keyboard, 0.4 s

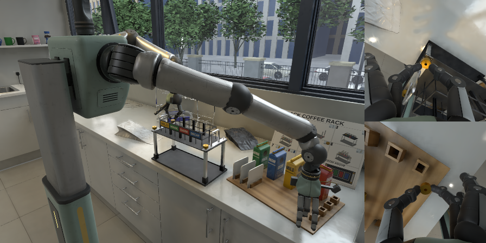R 441 610 693, 1 100 0, -34 0 -94, 17, tips 0 -18 144, 23 77 145, 0 18 146, -23 78 145. L -63 436 1283, -10 99 4, 95 11 -30, 13, tips 0 16 145, 23 -101 131, 0 -15 146, -23 -101 131. Base. Camera 661, -1 34 94, 100 2 0

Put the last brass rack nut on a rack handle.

R> a38 r30 w51 q7 x15
